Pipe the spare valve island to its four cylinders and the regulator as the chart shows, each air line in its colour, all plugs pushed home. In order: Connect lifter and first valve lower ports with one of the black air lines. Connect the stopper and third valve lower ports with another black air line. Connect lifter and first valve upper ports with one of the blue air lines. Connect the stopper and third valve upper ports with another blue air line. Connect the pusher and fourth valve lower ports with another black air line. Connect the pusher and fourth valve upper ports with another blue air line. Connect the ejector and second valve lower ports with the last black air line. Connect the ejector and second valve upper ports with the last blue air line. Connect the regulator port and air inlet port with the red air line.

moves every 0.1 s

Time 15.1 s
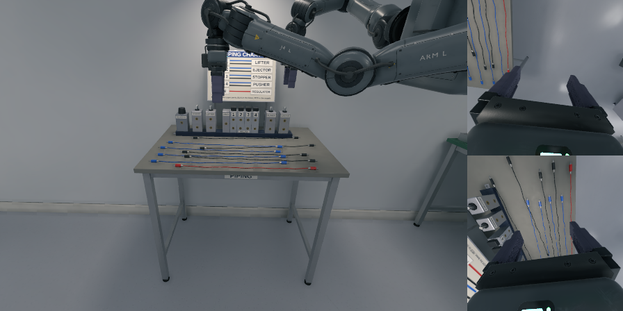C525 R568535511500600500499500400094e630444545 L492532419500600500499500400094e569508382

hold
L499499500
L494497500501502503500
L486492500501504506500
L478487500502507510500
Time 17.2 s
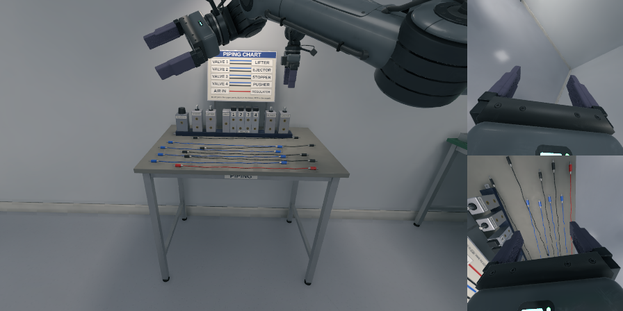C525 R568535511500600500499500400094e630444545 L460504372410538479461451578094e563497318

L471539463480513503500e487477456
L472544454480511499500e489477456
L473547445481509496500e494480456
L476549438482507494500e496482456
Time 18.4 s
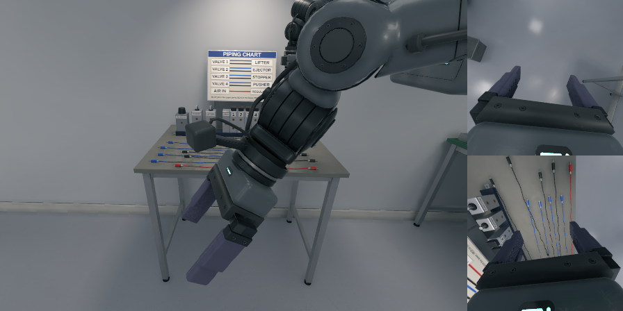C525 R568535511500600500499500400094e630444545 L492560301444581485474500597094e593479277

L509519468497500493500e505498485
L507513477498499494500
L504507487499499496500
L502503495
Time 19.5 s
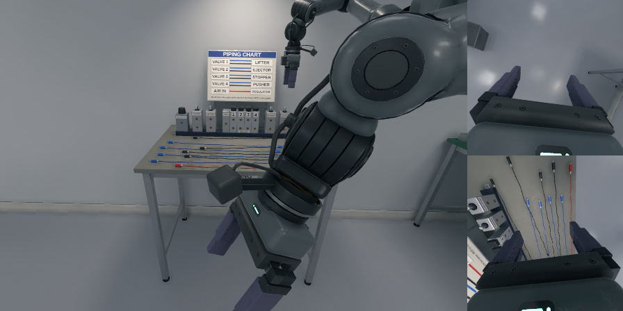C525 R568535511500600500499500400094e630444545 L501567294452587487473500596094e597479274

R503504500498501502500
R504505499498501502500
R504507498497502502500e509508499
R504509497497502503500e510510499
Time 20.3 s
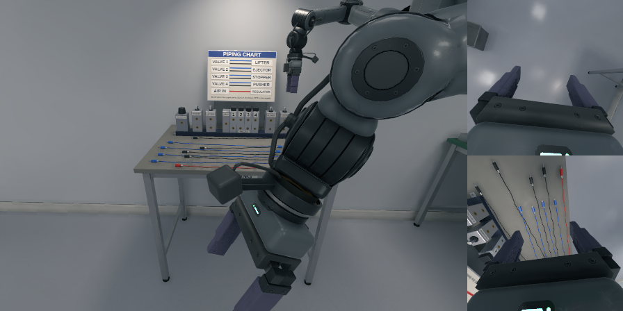C525 R572543511499599486494486401094e637457551 L501567294452587487473500596094e597479274

R497518486493499505500e510529502
R493519482492498506500e509535503
R489520479492497506500e505536504
R485521475492496506500e501534505
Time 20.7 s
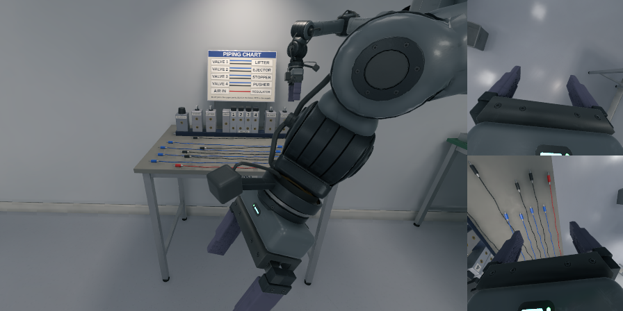C525 R574552503500596472497472404094e639471554 L501567294452586487473500596094e597479274

R481520471491494507500e495534505
R477518467491492507500e492536507
R474517464492490507500e485537508
R472515461493488507500e479534509
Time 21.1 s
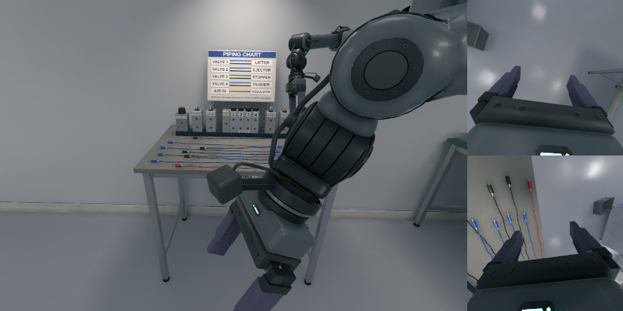C525 R575560485504590456509456411094e634487554 L501567294452587487473500596094e597479274

R471512458493486506500e472532510
R472509456494485506500e467528510
R473507455495483506500e463523510
R476506454497481505500e459519510
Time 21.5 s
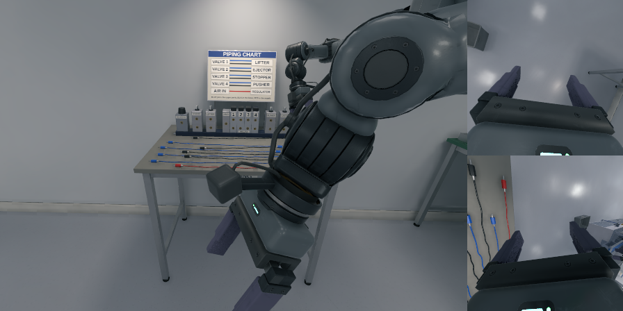C525 R576565462514584447530446421094e620500549 L501567294452587487473500596094e597479274

R479505455499480504500e453513510
R484504458500479504500e451507508
R488504462502478503500e449500507
R493505467504478502500e449492506
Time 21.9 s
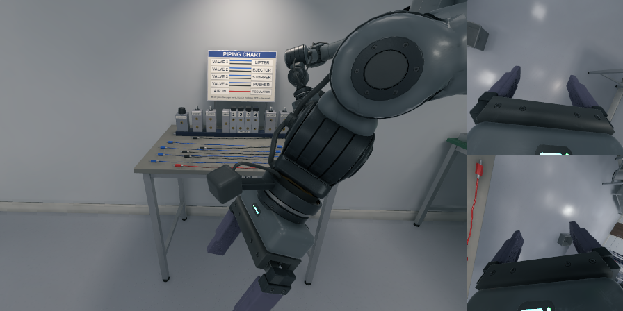C525 R581567443527583451555446437094e600503539 L501567294452586487473500596094e597479274

R498506473506478501500e448487503
R502508481508478501500e451481501
R505509489510478500500e452478498
R508509497512479499500e453475495
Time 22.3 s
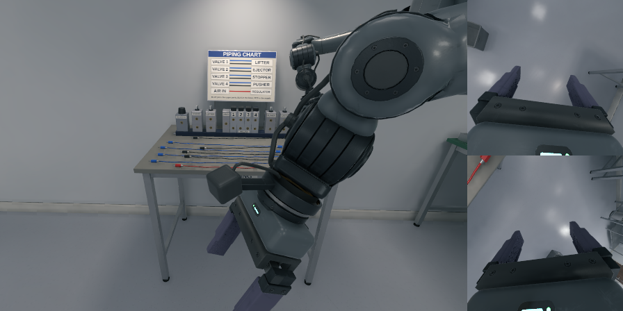C525 R587570436533589470578456456094e582496526 L501567294452587487473500596094e597479274

R509509505513481498500e457470493
R509509513513482498500e460467491
R509507520514483498500e465465489 Le500499501
R509505526515484497500e468465486
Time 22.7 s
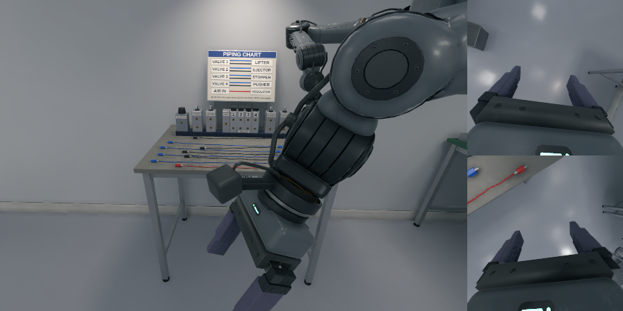C525 R587574442529596496592471473094e570481513 L501567294452587487473500596094e597479274

R508503531516486497500e471466484
R507500534516488497500e475466483
R506497536515489497500e480467484
R505495537514491497500e483469483
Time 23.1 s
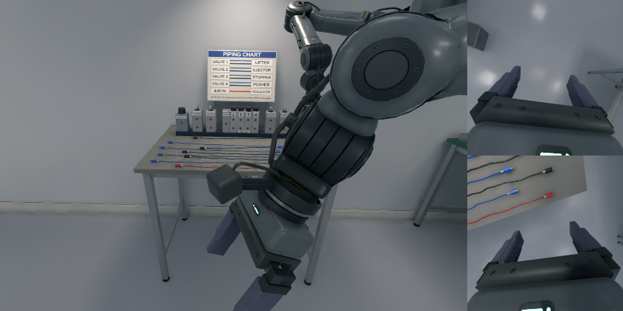C525 R581575456518596522598485487094e566467502 L501567294452586487473500596094e598479274

R504493536514492497500e484471482
R503491534513493497500e487475483
R502490531511494498500e491478485
R502490528510496498500e493482488
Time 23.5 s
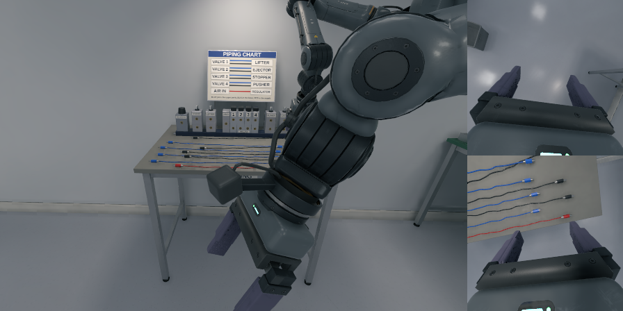C525 R573571469506592540600495496094e566455493 L501567294452587487473500596094e598479274

R502490524509497498500e493485488
R501491519507497498500e495487490
R501493514505498499500e497491492
R501496509503499500500e498495495
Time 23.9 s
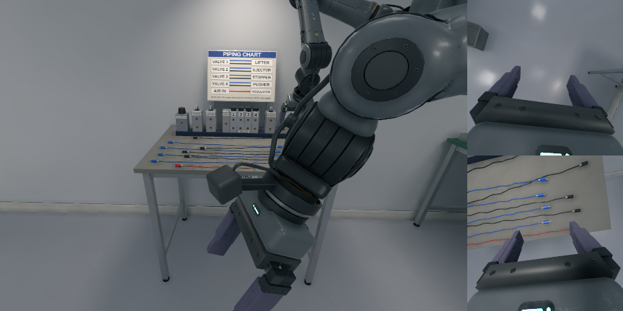C525 R568567477501587549600499500094e567449488 L501567294452587487473500596094e598479274

R500498504502499500500
hold
hold
hold
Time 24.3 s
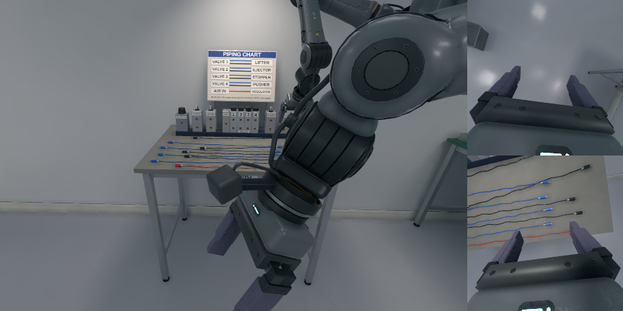C525 R568567477499587550600500501094e567449487 L501567294452587487473500596094e598479274

hold
B502501496
B506502488
B510504479
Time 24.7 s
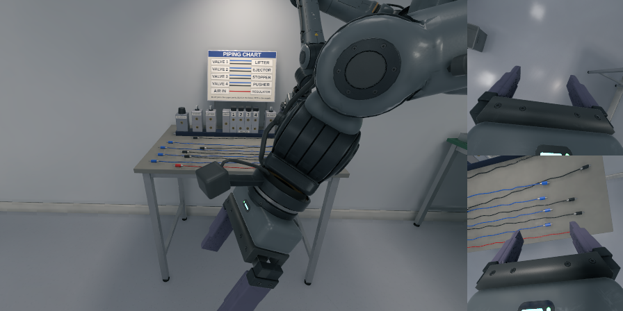C525 R568567479501587550600500498094e567449488 L497567297451587488476500597094e594479274

B513506470
B517507462
B521508455
B524509448
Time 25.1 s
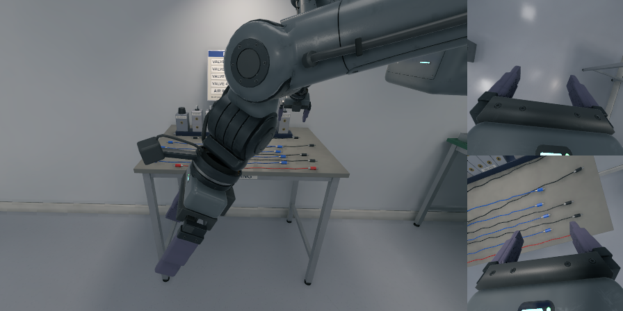C525 R569567486507587550599500486094e569449495 L476567314450586494488500599094e572479279

B527510442
B530511436
B532512431
B534512427
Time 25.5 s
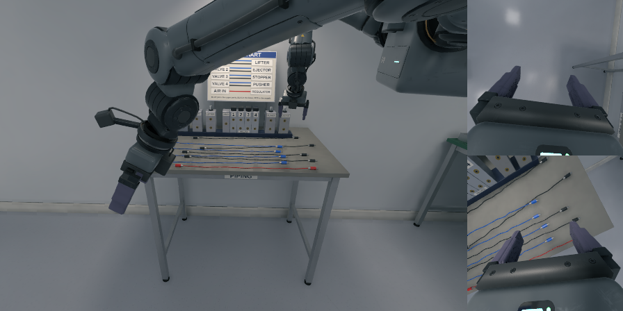C525 R573567497517587547594500466094e574449505 L447567348450587504508500600094e536479293

B536513424
B537513421
B537513420
B538513419
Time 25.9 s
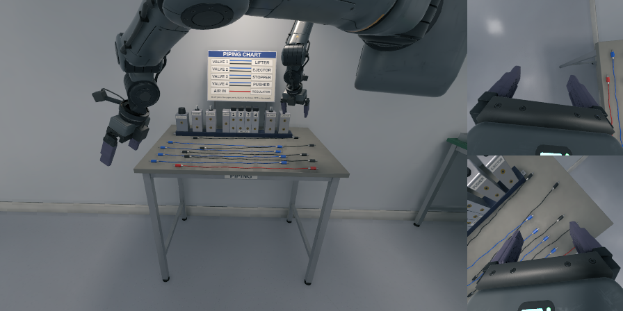C525 R580567509527587542583500444094e583449517 L421567395453587516532500595094e495479320

B538513420
B537513421
B535513424
B534512427
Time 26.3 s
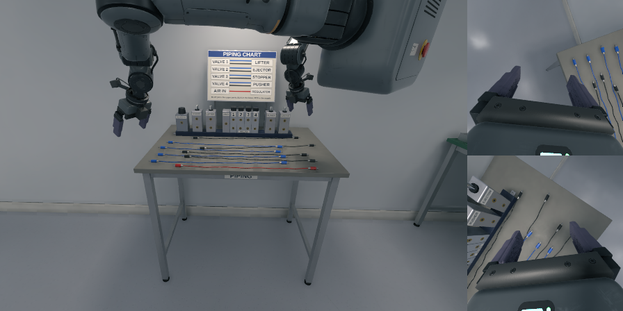C525 R590567519537587534567500426094e595449525 L408567446458587527554500584094e461479356

B532511431
B530511436
B527510442
B524509448
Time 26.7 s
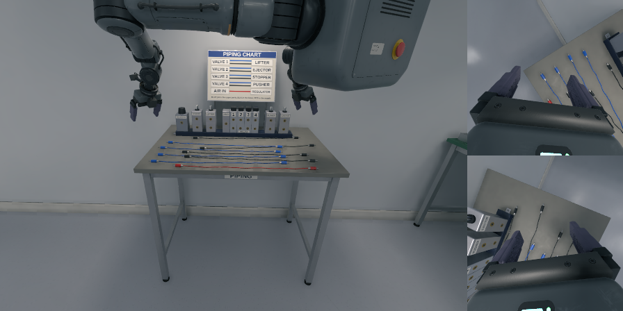C525 R599567525542587526552500415094e606449530 L407567488464587535569500572094e441479391

B521508454
B517507462
B513506470
B510504479
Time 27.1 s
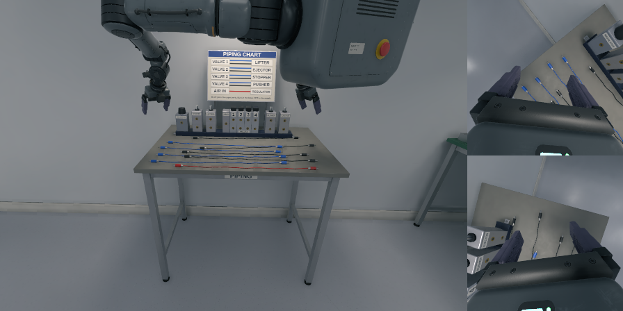C525 R605567527545587521542500409094e613449532 L410567512468587538577500564094e433479414

B506503487
hold
hold
hold
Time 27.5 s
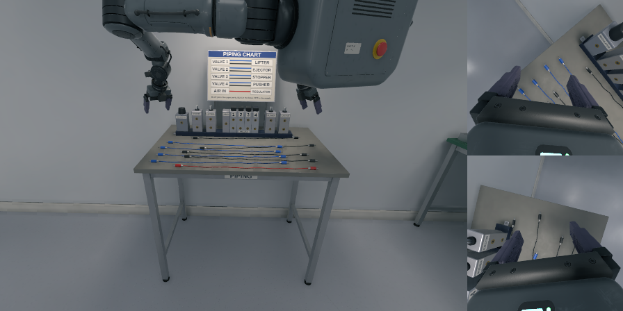C525 R606567527546587521541500409094e614449532 L411567514468587539578500563094e431479418

hold
hold
R500502500 L500502500
R500507500e500508500 L500508500e500508500
R500511500e501512500 L500512500e500512500
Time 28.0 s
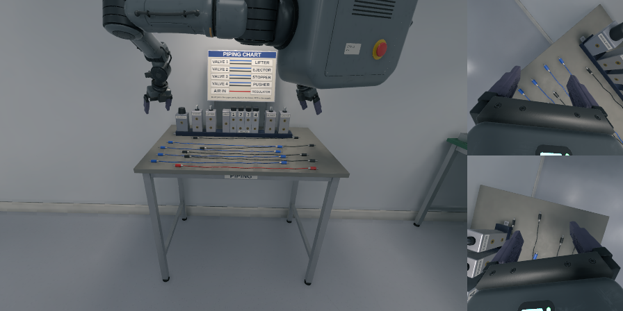C525 R605568527546587521541500409094e614450532 L411568515468586539578500563094e431481418

R501510500e501509500 L501510500e500510500
hold
L499499500
hold
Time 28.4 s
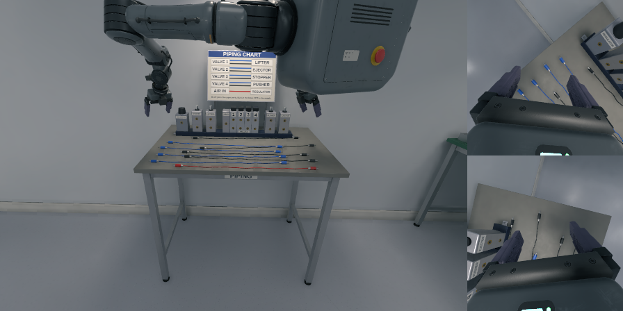C525 R606570527545587521541500409094e614452532 L411570515468586539578500563094e431483418

hold
hold
E506502
E527508
E557516
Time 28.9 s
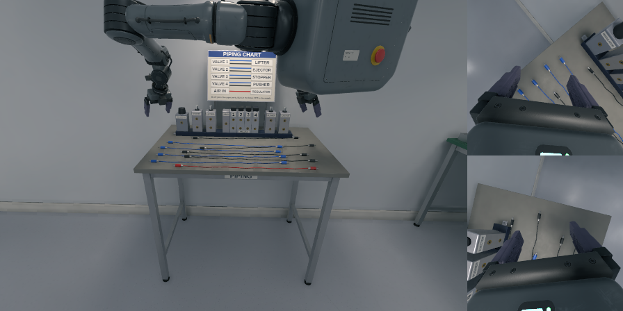C525 R606571527546587521541500409094e614453532 L411570514469587539578500563094e431483418

E584524
E595527
E585524
E557516
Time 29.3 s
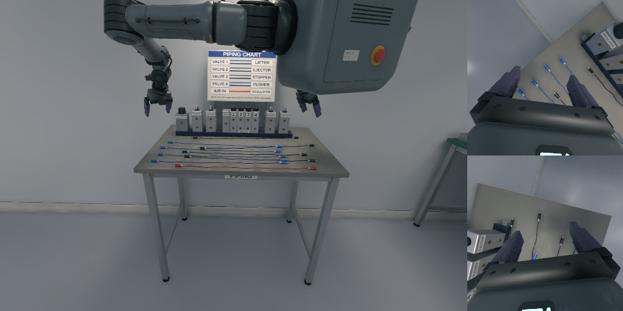C525 R606571527546587521541500409094e614453532 L411570514469587539578500563094e431483418

hold
hold
hold
hold
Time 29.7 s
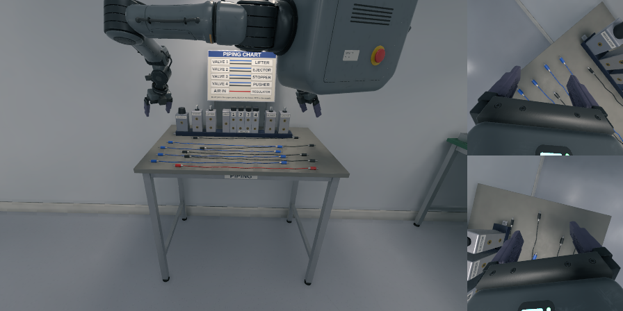C525 R606571527546587521541500409094e614453532 L411570514469587539578500563094e431483418

hold
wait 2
R500503500e500504500 L500504500e500504500
R500510500e500510500 L500510500e500511500
R500517500e500517500 L500518500e500517500
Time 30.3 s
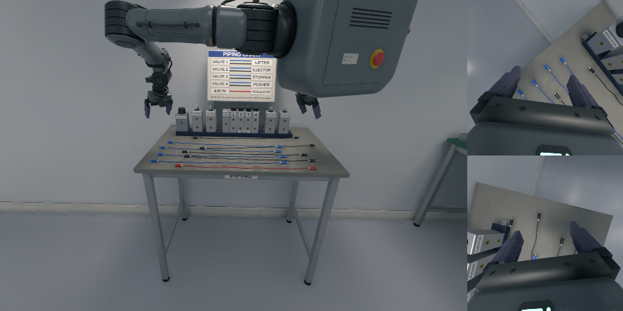C525 R606574527546587521541500409094e614455532 L411574515469586539578500563094e431485418

R500523500e499522501 L500523500e500521501
R500524500e499524501 L500524500e500522501
R500523500e499523501 L500523500e500521500
R500520500e500520500 L500520500e500520500
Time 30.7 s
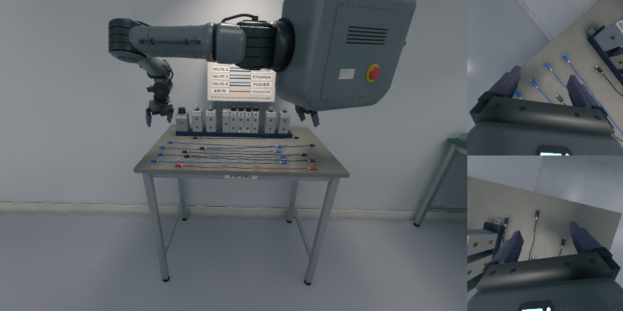C525 R606583527546587521541500409094e614465533 L411583515469587539578500563094e431495418

R500520500e500520500 L500520500e500520500
R500519500e500520500 L500519500e500520499
R500519500e500519500 L500519500e500519500
R500519500e500519500 L500519500e500519500
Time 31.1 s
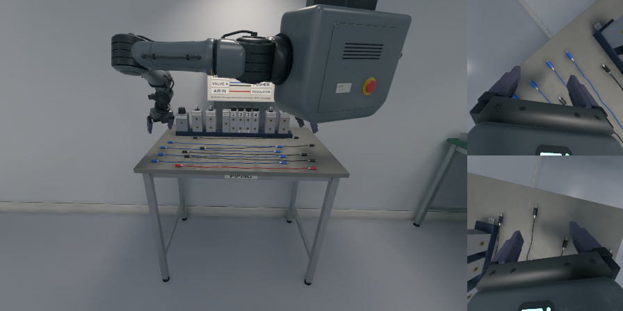C525 R606593527546587521541500409094e614474533 L411593515469587539578500563094e431503418

R500518499e500518500 L500518500e500519500
R500515499e501516499 L500515500e500517499
R500510500e503510498 L500509500e500513499
hold
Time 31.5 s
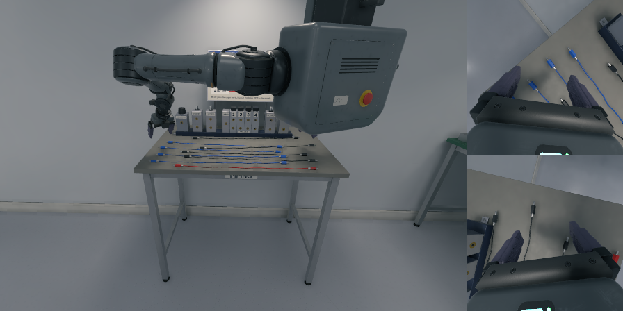C525 R606598527546587521541500409094e614480532 L411598515468586539578500563094e431511418

hold
hold
hold
hold
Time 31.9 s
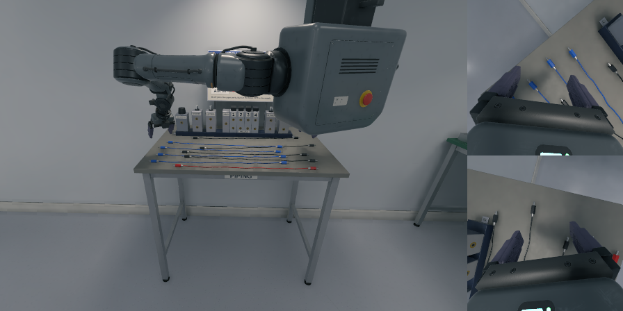C525 R606598527545587521541500409094e614480532 L411598514468587539578500563094e431511418

R501500502500501500460 L508502502500497500460
R502500505500502500460 L518503504500493500460
R504500509500504500460 L532506508500487500460
R505500511500506500500 L544509511500483500500
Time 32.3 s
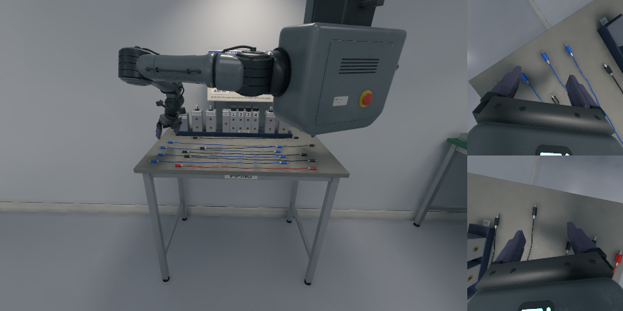C525 R607598530546587518537500407077e616480533 L421600517463587534568499574083e432511423

R506500514500507500460 L552510514500480500460
R506500514500507500460 L555510514499478500460e520505561
R506500514500507500470 L556509514499478500464e528502566
R506500514500507500500 L556510513499479500500e537493569
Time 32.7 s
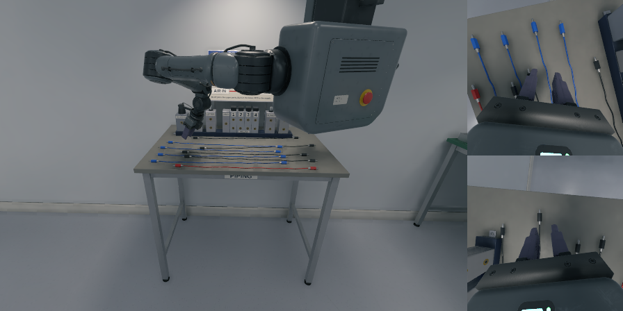C525 R609599536548587513526500403025e620481534 L445605522455587521541499591026e441513448

R506501513500507500500e506502500 L556511512499478500500e548486568
R505501513500507500500e506502501 L553508513499478500500e555483563
R504508511500507500500 L544507510499478500500e554488551
R504516508500507500500 L533505506500478500500e547494538
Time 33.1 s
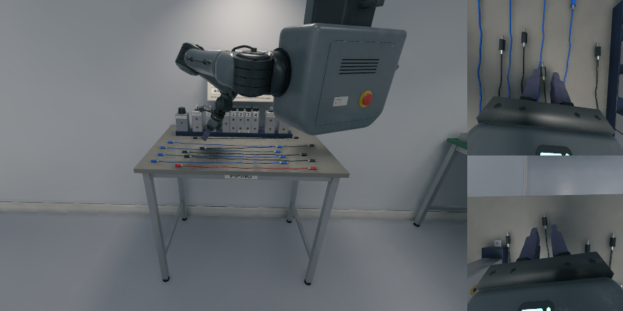C525 R612601541550587507515500401025e623482534 L467608527450587505509500600025e463507474

R502522504500506500500 L518504502500481500500e532499523
R500524501500505500500e499524508 L507504500500485500500e523499513
R499520499500503500500e503523507 L502505499500491500500e514499508
R500513500e504516505 L501506500500496500500e509500504
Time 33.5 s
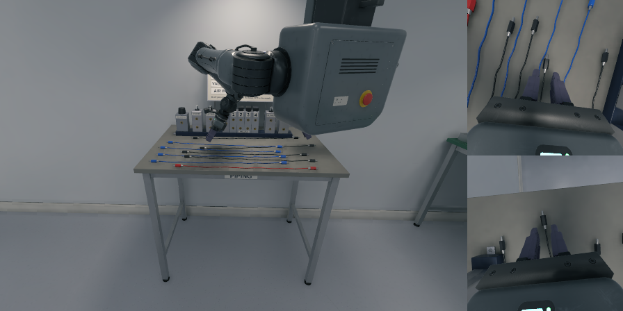C525 R612610542550586504509499400025e623492537 L470610527450586495490500599025e474507481

R500508500 L500506500
R500504500 L500504500
R500502500
hold
hold
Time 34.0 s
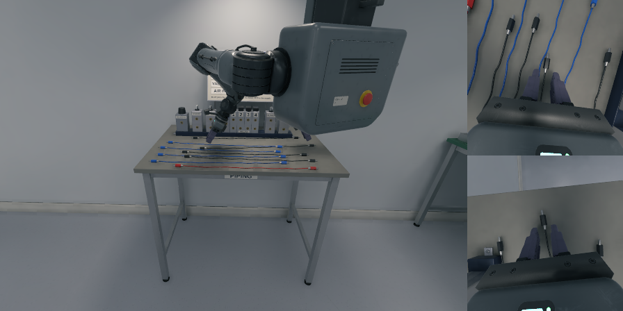C525 R612611542550586504509500400025e623494538 L470612527450586495489500599025e475507482

R504504501 L494504500500500500496
R510509502 L489509500
R515514503501499500500e512512503 L484514500
R516517504e517517504 L483516500500500499500
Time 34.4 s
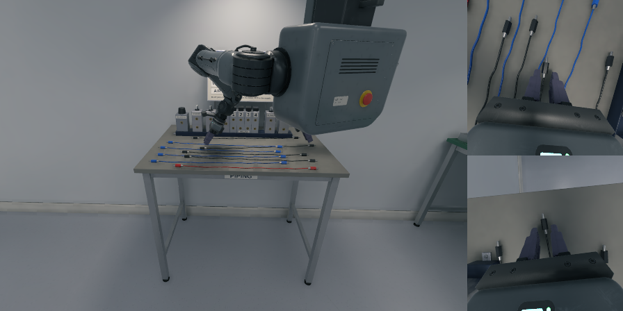C525 R615614543550586505510500400025e626497538 L467614527450586495489500599021e474510481

R511517502e511517503 L488515500
R505514501e504513502 L494512500
R502510501e504510502 L498509500
R501507500e503509501 L499505500
